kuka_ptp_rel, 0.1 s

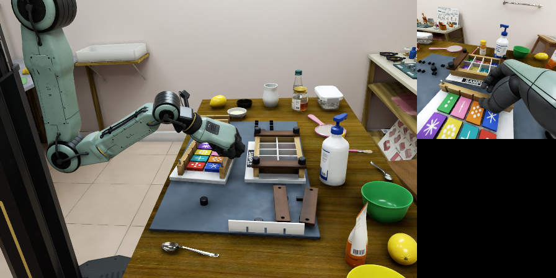R joints 18 -11 131 18 -76 21, 510 -22 79, 23 44 -87, 89 -45 1, 24, tips 19 35 148, 31 78 150, 8 78 150, -14 49 79. Torso joints 573. Base. Camera 306 -961 577, 14 89 -43, 98 -19 -7

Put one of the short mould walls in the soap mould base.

PTP_REL {A1 0.00, A2 -0.35, A3 -0.70, A4 0.08, A5 1.00, A6 -0.33}
GRIP(23.9)
SET_torso({t1 5.6})
